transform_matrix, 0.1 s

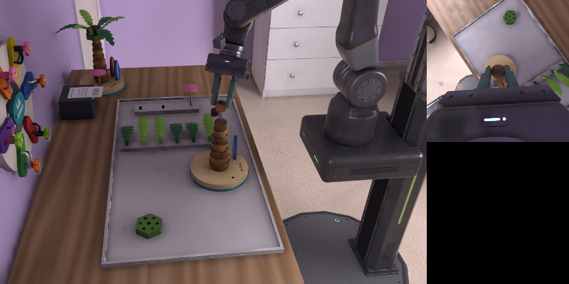R 465 64 242, 24 43 -87, 87 -50 -1, 30. Base. Camera 625 1091 838, -11 -81 -57, -99 12 2
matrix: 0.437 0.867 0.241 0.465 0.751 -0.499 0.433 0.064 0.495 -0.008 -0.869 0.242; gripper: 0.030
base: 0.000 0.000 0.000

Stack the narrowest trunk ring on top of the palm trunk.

matrix: 0.437 0.867 0.241 0.465 0.751 -0.499 0.433 0.064 0.496 -0.008 -0.868 0.231; gripper: 0.000
